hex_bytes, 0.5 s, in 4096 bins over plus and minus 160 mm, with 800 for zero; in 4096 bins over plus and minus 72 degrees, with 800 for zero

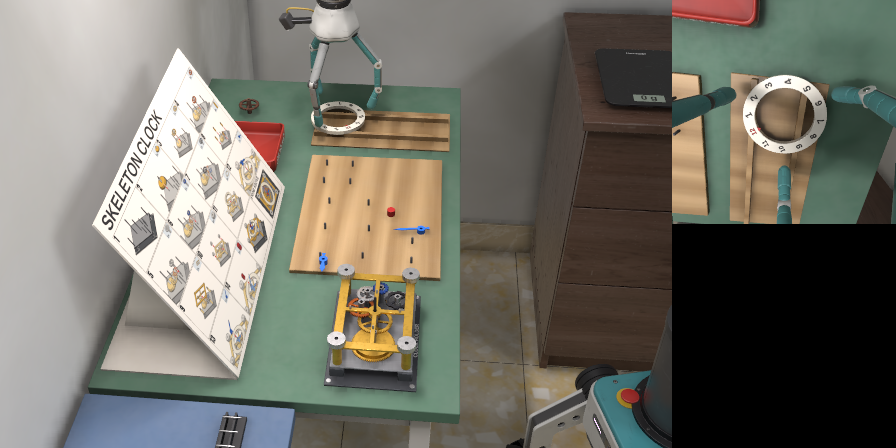R -17 898 1402, 0 100 0, 49 0 87, 111, tips 0 -62 199, 54 31 200, -53 31 200. Base. Camera 946, -1 65 76, 100 2 0

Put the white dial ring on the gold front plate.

7E68158C78008008005CC800800800800800800800800800800800800
